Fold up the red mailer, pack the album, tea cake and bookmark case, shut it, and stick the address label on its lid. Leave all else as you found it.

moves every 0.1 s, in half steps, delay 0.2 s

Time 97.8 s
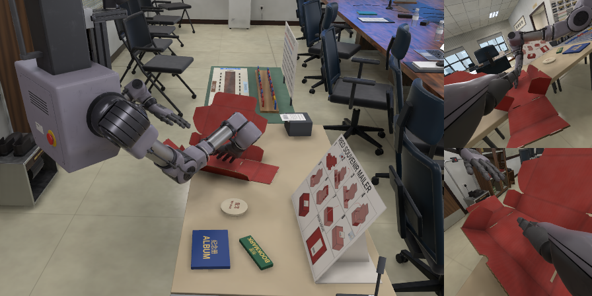C527 R493706608445580475492525597029t556604574i530643597m505653602r480646596l455624583e463667543 L439692653517593468408527529029t556396575i530357597m505347602r480355598l456380588e353675621

hold
B501498500
B505490500
B509480500
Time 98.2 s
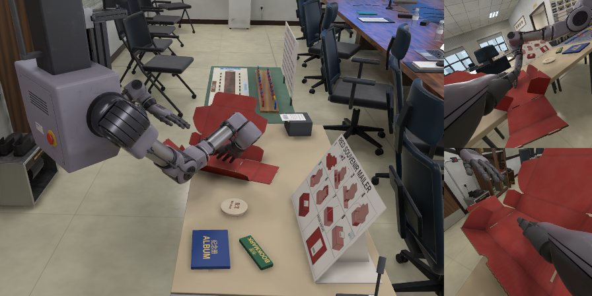C527 R493706608445580475492525597029t556604574i530643597m505653602r480646596l455624583e463667543 L438692652517593468408527529029t556396575i530357597m505347602r480355598l456380588e353675621

B510478500
B507486500
hold
Rr503476517
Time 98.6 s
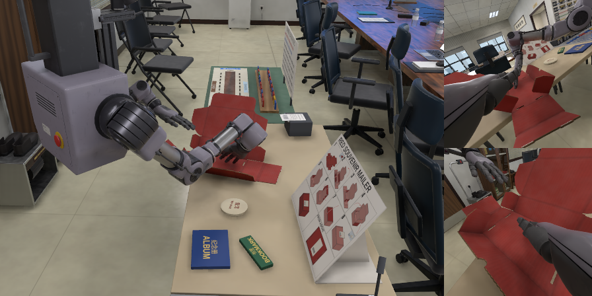C527 R498706605445580474488523597029t556604574i530643597m505653602r480642600l455624583e469667540 L445692649518593468408527529029t556396575i530357597m505347602r480355598l456380588e359675618

Rr503477516
hold
Rr502480515
Rr502481514
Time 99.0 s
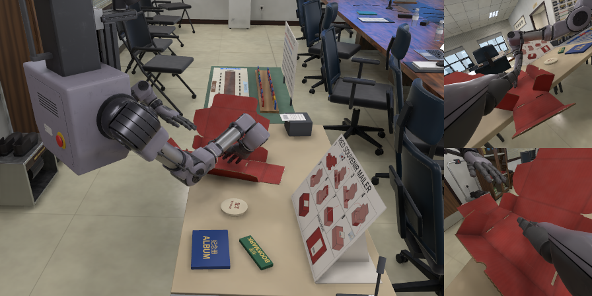C527 R499705605445580475490523597029t556604574i530643597m505653602r480640602l455624583e471668539 L445692649517593468408527529029t556396575i530357597m505347602r480355598l456380588e360675618

Rr502482514
Rr502483513
Rr502484513
hold
R498502496500500500500t526480504i499489511l500498502
Rt529477505i499490511
Rt530471505i498487512
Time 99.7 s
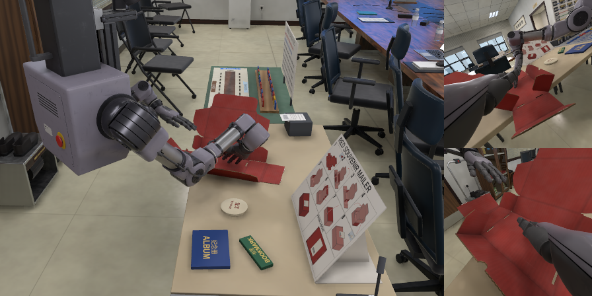C527 R499706605446580476490522597030t557604574i530643598m505653602r480641602l455624583e471668539 L445692649517593468408527529029t556396575i530357597m505347602r480355598l456380588e360675618

Rt523464507i498485511
Rt519461507i498485510
Rt513458506i498484509
Rt506455504i498485507
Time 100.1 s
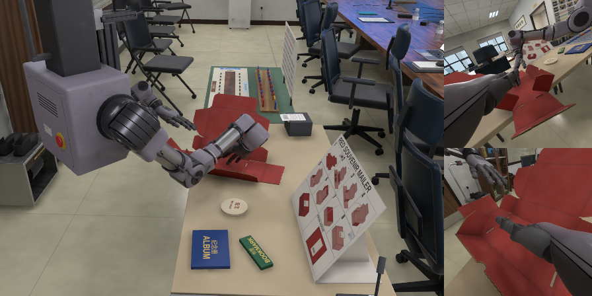C527 R499705606446582478490520598059t594565582i528624615m505653602r482628612l456622585e470669539 L445692649517593468408527529029t556396575i530357597m505347602r480355598l456380588e360675618

Rt499455502i498486506
Rt495456498i499488504
Rt494460492
Rt497475493
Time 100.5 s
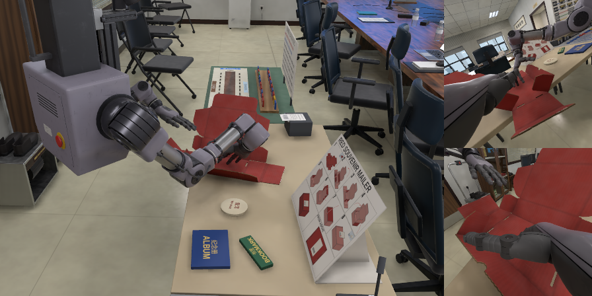C527 R499705605446581478490520597096t602510588i526606624m505653602r482629612l456622585e470668539 L445693649517593468408527529029t556396575i530357597m505347602r480355598l456380588e360675618

hold
Rt499496498
Rt499493496 L509508497498498496500
L532522492492492487500
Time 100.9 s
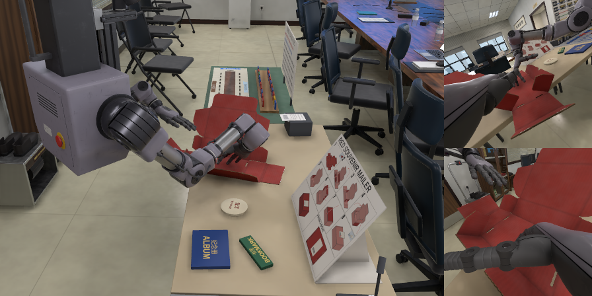C527 R499705605446581478490520597096t598484584i525600625m505653602r482629612l456622585e470668539 L445693649517593468408527529029t556396575i530357597m505347602r480355598l456380588e360675618

L548536489488486482500
L555540486485484478500
L553540485485484478500
L547540483488486482500
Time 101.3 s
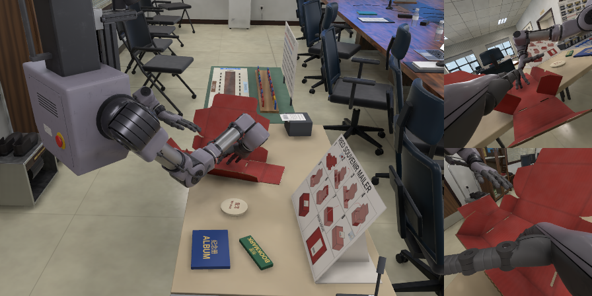C527 R499705605446581478490520597096t598480581i525600625m505653602r482629612l456622585e470668539 L453697647528589464409537520029t556396575i530357597m505347602r480355598l456380588e363677615

L533538479490490486500
L511534472496494492500
L495524468
L488514463
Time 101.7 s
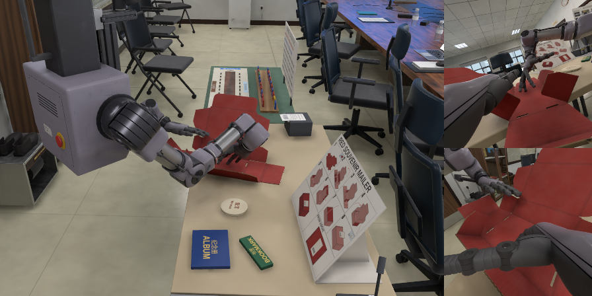C527 R499705605446581478490520597096t598480581i525600625m505653602r482629612l456622585e470668539 L462705643541582459413548509029t556396575i530357597m505347602r480355598l456380588e367681609

L487506461500500500500
L486506460l500500499
L486506460
L486508460
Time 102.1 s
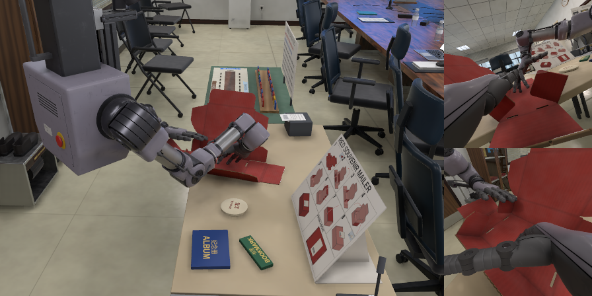C527 R499705606446581478490520597096t598480581i525600625m505653602r482628612l456622585e470668539 L460706636543581461414550509029t556396575i530357597m505347602r480355598l456378585e364684603

L487512461l500500499
L488514463l500500498
L490512472l500500498
Ll500500498
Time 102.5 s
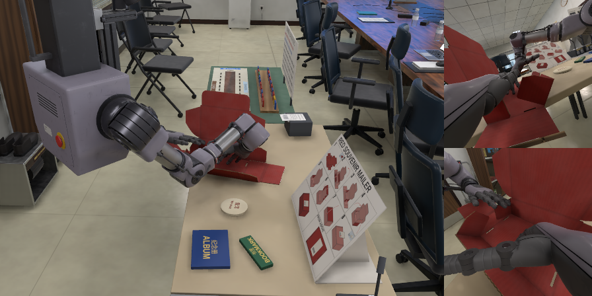C527 R499705605446581478490520597096t598479581i525600625m505653602r482628612l456622585e470668539 L458707629543582461414550509029t556396575i530357597m505347602r480355598l456378586e360686597

Ll500500498
Ll500500497
Ll500499496
R498504496
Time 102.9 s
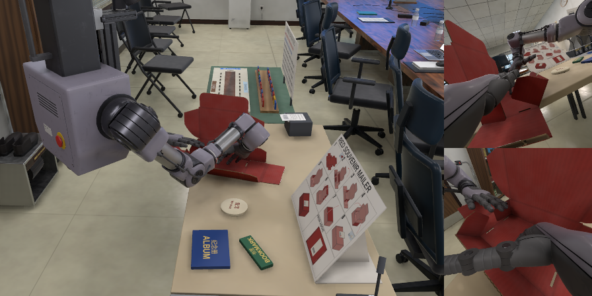C527 R499705606446581478490520597096t598479581i525600625m505653602r482628612l456622585e470668539 L458708626543581461414550509029t556396575i530357597m505347602r480355598l456378585e358687594

R501490503 Ll499498497
R506478509 Ll500500501
R508468513 Ll500501503
R516458505494500501500
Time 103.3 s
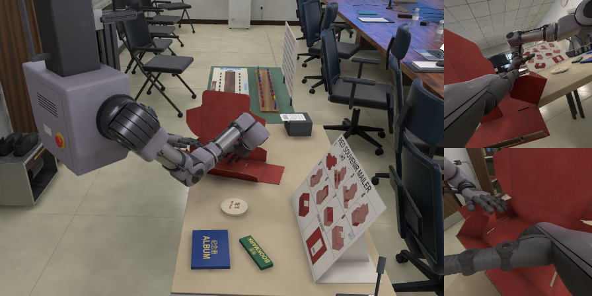C527 R499703606446581476490522597096t598479581i525600625m505653602r482626614l456622585e471668540 L457709626542582460413549509029t556396575i530357597m505347602r480355598l455376581e358687594

R525442488488498504500 Ll500502503
R539432473488498504500 Ll501502504
R551436474496502502500 Ll500501502
R553456482503502495500 Ll501502503
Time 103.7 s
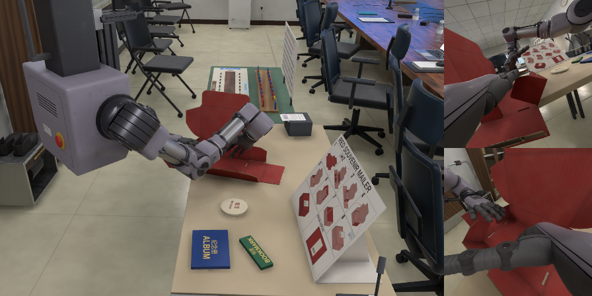C527 R503693605445578471489527596096t598479581i525600625m505653602r482625615l456622585e475663542 L457708626542582460413549509029t556396575i530357597m505347602r480355598l455377583e358687594

R550482492510500485500 Ll501504504
R547502502515498477500 Ll500502502
R545516508521500475500
R547522512525502476500 Ll500499498
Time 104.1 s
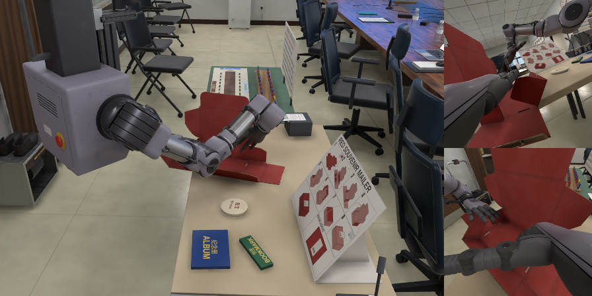C527 R514686602450583475491524597096t598479581i525600625m505653602r482625615l456622585e483659541 L457708626543582461414550510029t556396575i530357597m505347602r480355598l456379587e358687594

R547524512527504477500
R546522514527504477500 Ll500499497
R546524514527504477500 Ll500499497
R546524514524504478500 Ll500499497
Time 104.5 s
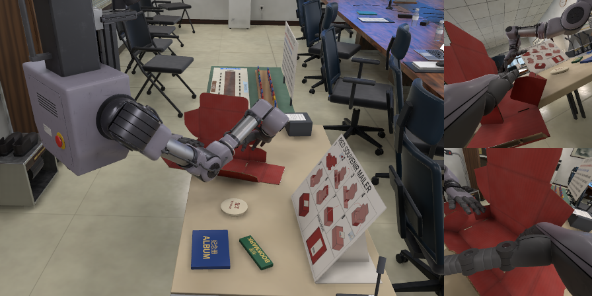C527 R525691605465593491496508600096t598479581i525600625m505653602r482625615l456622585e484662538 L457708626543582461414550510029t556396575i530357597m505347602r480355598l456379588e358687594

R546528518522504481500 Ll500499497
R536532519510502488500 Ll500499496
R520534513491502496500 Ll500498495
R506530509480500501500 Ll500498495
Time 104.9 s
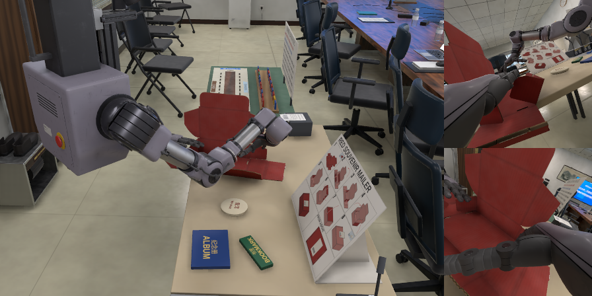C527 R535696609478597507498492600096t598479581i525600625m505653602r482625615l456622585e485664534 L457708626542582461414549510029t556396575i530357597m505347602r480355598l456378586e358687594

R499514504486500503500 L500500500l500500499
R499504502 Ll500500499
Ll500500501
Ll500500501
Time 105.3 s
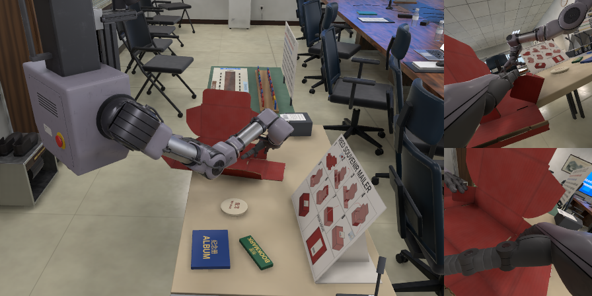C527 R537700611478597499498501600096t598479581i525600625m505655600r482625615l456622585e487659537 L457708626542582460413549509029t556396575i530357597m505347602r480355598l455377582e358687594

R499498497
R499490494 L500502500l500501502
R499482494 L500504500
R499480497 Ll500501502
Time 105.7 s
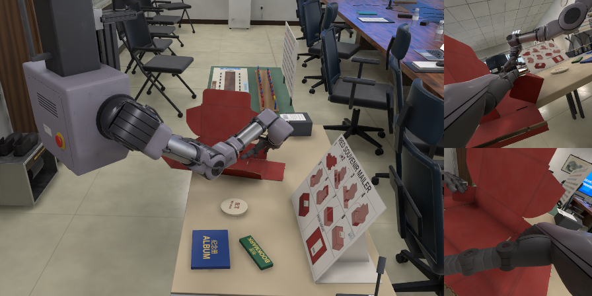C527 R537700610478597499498501600096t598479581i525600625m505654600r482625615l456622585e487660537 L457708626542582460413549509029t556396575i530357597m505347602r480355598l455377582e358687594

R500484500 L500504500
hold
R500496500 Ll501502503
hold
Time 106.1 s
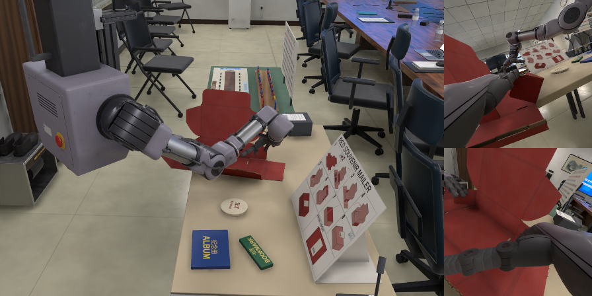C527 R536697610478597499498501600096t598479581i525600625m505653601r482625615l456622585e487660537 L457709626542582461414549509029t556396575i530357597m505347602r480355598l455376582e358687594

Ll501502504
Ll501503504
Rr499514489 Ll501504505
Rr498515489
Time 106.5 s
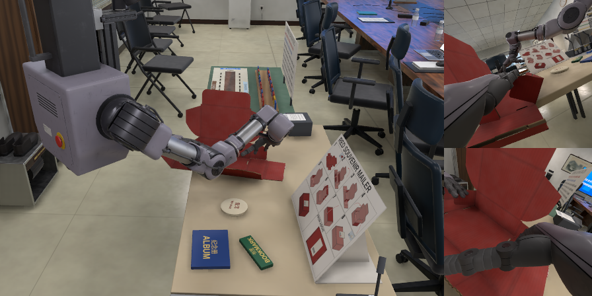C527 R536697610478597499498501600096t598479581i525600625m505653601r482625615l456622585e487660537 L457709626543582461414550510029t556396575i530357597m505347602r480355598l455376583e358687594

Rr498514488
Rr499508491
hold
hold
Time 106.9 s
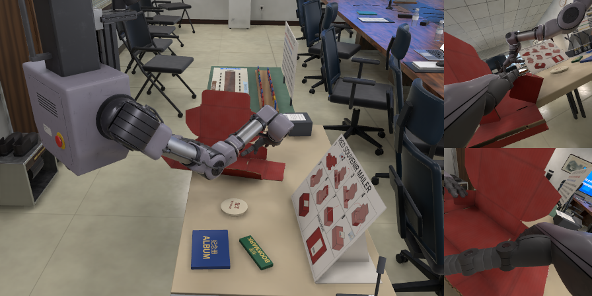C527 R536697610478597499498501600096t598479581i525600625m505653601r480641602l456622585e487660537 L457709626543582461414550510029t556396575i530357597m505347602r480355598l456378586e358687594

hold
hold
Ll500501502
hold
Ll500501501
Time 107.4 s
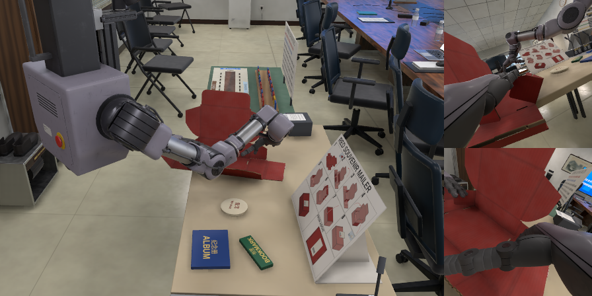C527 R536697610478597499498501600096t598479581i525600625m505653601r480644597l456622585e487660537 L457709626543582461414550510029t556396575i530357597m505347602r480355598l456378586e358687594

Ll501503503
hold
R501502506503498499500 Ll500501500
R504508519507494497500 Ll500499499
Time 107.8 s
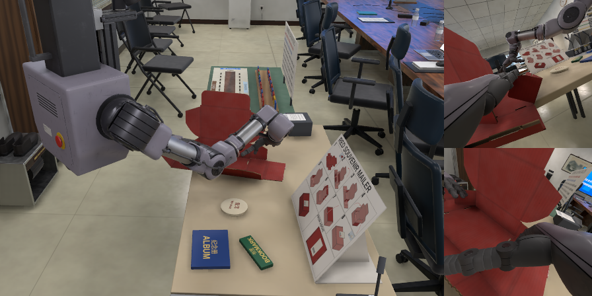C527 R536697610478597499498501600096t598479581i525600625m505653601r480644597l456622585e487660537 L457709626542582461414549509029t556396575i530357597m505347602r480355598l456380588e358687594

R509514530509492497500 Ll500499498
R509514534509492497500 Ll500499499
R507518526503492499500
R501524513492496502500 Ll500501501
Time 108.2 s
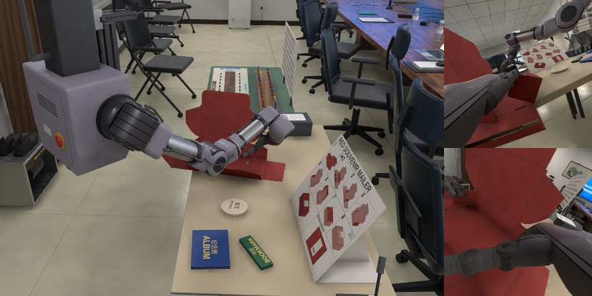C527 R538699614479598502494497600096t598479581i525600625m505653601r480644597l456622585e489657539 L457709626542582460413549509029t556396575i530357597m505347602r480355598l456379586e358687594

R501522503487498501500 Ll500500501
R500514500
R501504498497500501500 Ll500499500
Ll501502502
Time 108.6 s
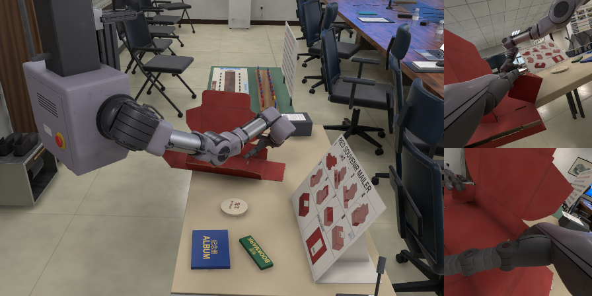C527 R538703616478598497491501600096t598479581i525600625m505653601r480644597l456622585e492650543 L457709626542582460413549509029t556396575i530357597m505347602r480355598l456378585e358687594

Ll501503503
Ll500500499
hold
hold
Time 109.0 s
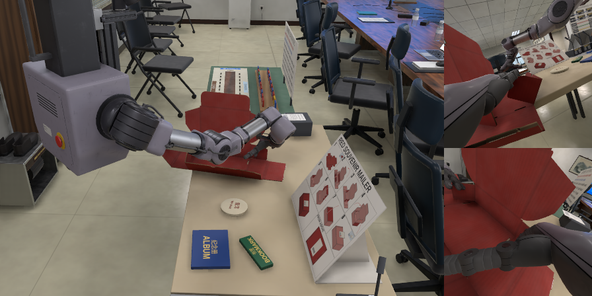C527 R538703616478597496491502600096t598479581i525600625m505653601r480644597l456622585e492649543 L457709626542582461414549509029t556396575i530357597m505347602r480355598l456381589e358687594

Ll500498496
L508502498l500498496
R500502500 L520502494l500498495
R500502500 L527492496497498501500
L521474504499494502500l500499496
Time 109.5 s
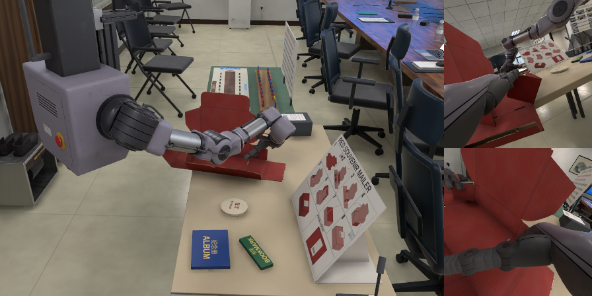C527 R538703616478597496491502600096t598479581i525600625m505653601r480644597l456622585e492649543 L457709626542582461413549509029t556396575i530357597m505347602r480355598l456379587e359687594

L505462511506494502500l500500501
Rm500500501 L488460511515494503500
L475470510524498504500l500502503
L470482506529500507500l500500501
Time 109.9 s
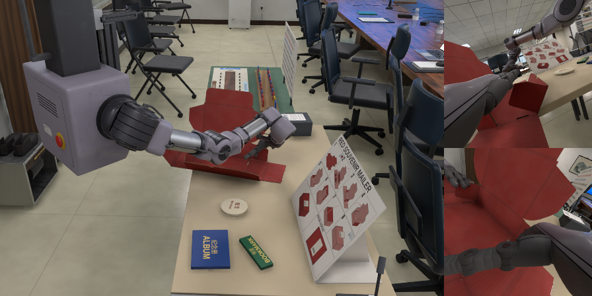C527 R538703616478597496491502600096t598479581i525600625m505653601r480644597l456622585e492649543 L461705626543582462413548507029t556396575i530357597m505347602r480355598l456377583e363688593

Rm500498502 L467490502533502508500
Rm500500499 L467494495533502508500
Rm500502497 L467500478534502506500l500500499
Rm500501498 L469506456533502505500l500499498
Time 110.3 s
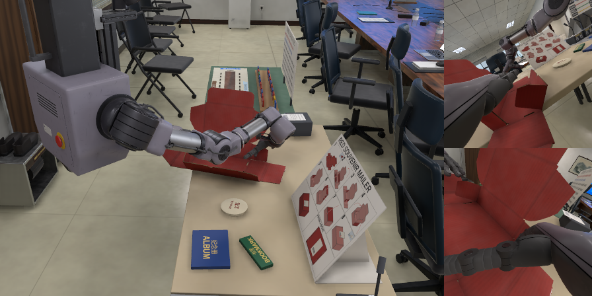C527 R538703616478597497491502600096t598479581i525600625m505654602r480644597l456622585e492649543 L455700629539590480411542516029t556396575i530357597m505347602r480355598l456377585e358687591

Rm500499501 L471512435529500503500
L473514428528500501500l500499499
Rm500499502 L478510442523500501500l500499498
Rm500498503 L490504472
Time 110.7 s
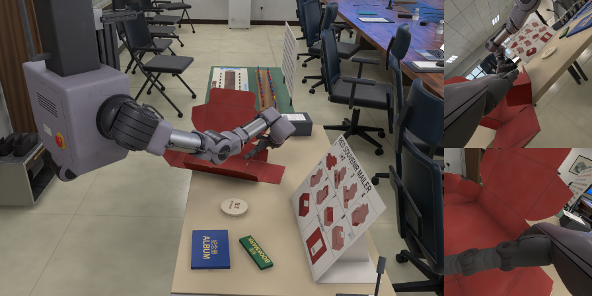C527 R538703616478597496491502600096t598479581i525600625m505655600r480644597l456622585e492649543 L448701622537593502410535525029t556396575i530357597m505347602r480355598l456379586e356690576

Rm500497504
Rm500496505
Rm500496505 Ll500498498
hold
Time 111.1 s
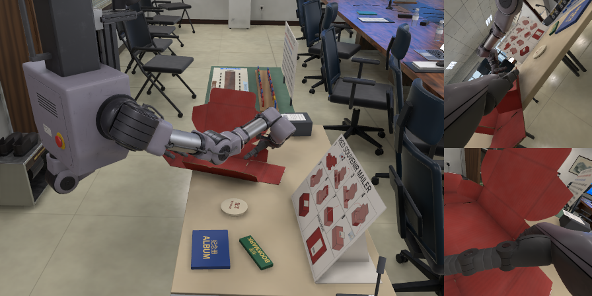C527 R538703616478597497491502600096t598479581i525600625m505654602r480644597l456622585e492649543 L446703614536592512410532529029t556396575i530357597m505347602r480355598l456380588e358690560

Rm500498502 L500500500l500498497
Rm500503496 L502498504
Rm500505493 L505498503l500499498
Rm500504495 Ll500498498
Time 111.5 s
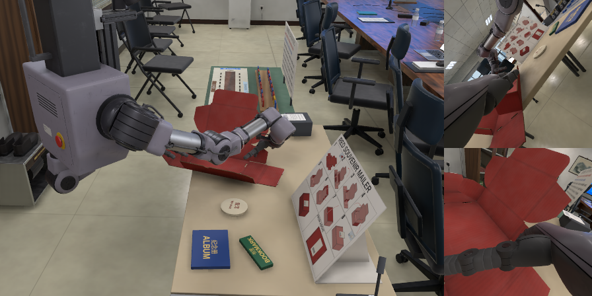C527 R538703616478597497491502600096t598479581i525600625m505651606r480644597l456622585e492649543 L446703614536593511410532529029t556396575i530357597m505347602r480355598l456378586e358690560

R500500500m500500499
Rm500499502 L500500500
Ll500498498
Rm500499501 L500502507500502500500
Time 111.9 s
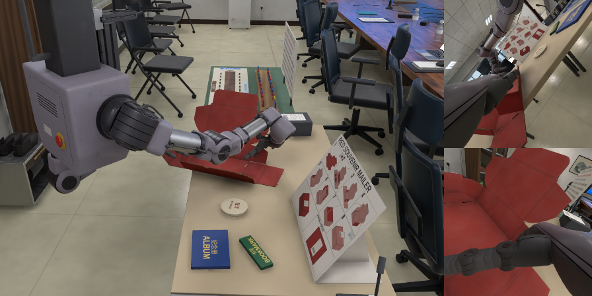C527 R538703616478597496491502600096t598479581i525600625m505655600r480644597l456622585e492649543 L446702615536593511410532529029t556396575i530357597m505347602r480355598l456378586e359691561

L497508522500508500500
L492514538500514500500
L489518546500518500500
L494516546500516500500
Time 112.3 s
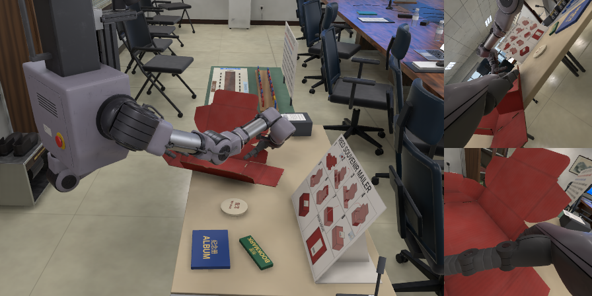C527 R538703616478597496491502600096t598479581i525600625m505653602r480644597l456622585e492649543 L446703616537592510410532531029t556396575i530357597m505347602r480355598l456377585e357691565

L503512543
L511506541
L516504541
L516506544
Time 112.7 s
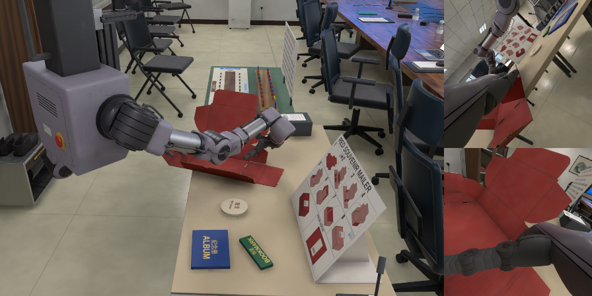C527 R538703616478597496491502600096t598479581i525600625m505653602r480644597l456622585e492649543 L445706626537593507414532540029t556396575i530357597m505347602r480355598l456377585e350688582

L516510541i500501501
L513510535
L507506519
hold
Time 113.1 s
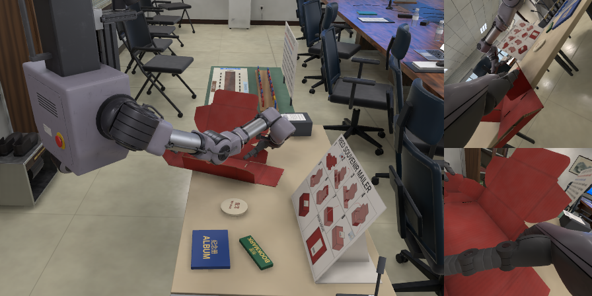C527 R538703616478597496491502600096t598479581i525600625m505653602r480644597l456622585e492649543 L449707634537593506414532540030t556396575i530356596m505347602r480355598l456377585e353687590

Li500501502
L500502500
hold
L503506507i500502502
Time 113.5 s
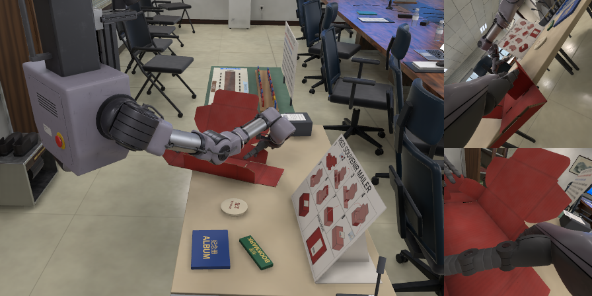C527 R538703616478597496491502600096t598479581i525600625m505653602r480644597l456622585e492649543 L449708637537593506414532540030t556396575i530356596m505347602r480355598l456377585e354687592

L503508509i500503503
L504510512
L502512511i500501501
L501510506
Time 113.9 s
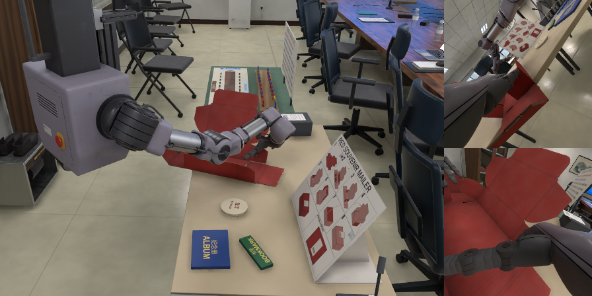C527 R538703616478597496491502600096t598479581i525600625m505653602r480644597l456622585e492649543 L450708638538592506414533539029t556396575i530357597m505347602r480355598l456377585e355687593

Li500501500
Li500502501
L499506502i500502500
R499500497500502500500 Li500503501
